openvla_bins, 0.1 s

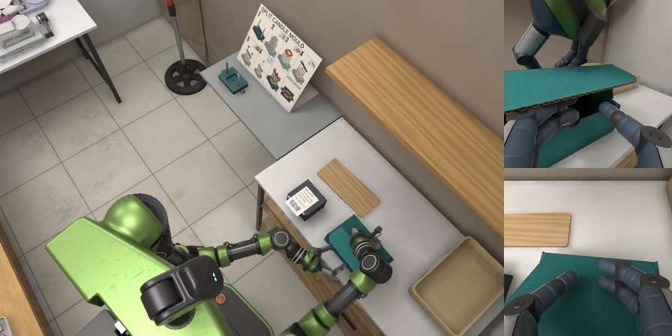R 422 252 1364, 42 -4 90, 72 62 -31, 26, tips 0 -22 145, 12 21 147, -12 21 146. L 326 329 1343, 99 2 12, 4 90 -44, 26, tips 0 22 146, 12 -21 147, -12 -21 146. Base. Camera 2271, 1 -44 -90

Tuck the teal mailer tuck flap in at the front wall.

128 128 128 128 128 128 53 128 128 128 128 128 128 128 128 128 129 126 124 128 128 128 52 128 128 128 128 128 128 128 128 128 128 128 128
